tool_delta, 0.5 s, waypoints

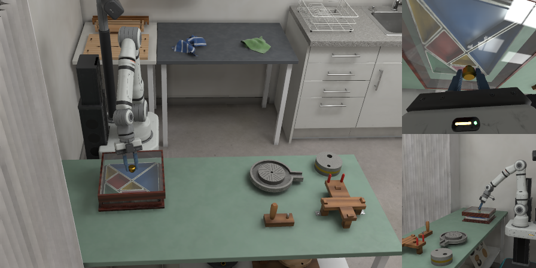R -257 1298 1436, 16 90 -40, 93 0 36, 31. Base. Camera 1419, 2 61 79, 100 -3 0

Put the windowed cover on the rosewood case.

R507495506500500500470 B500500500
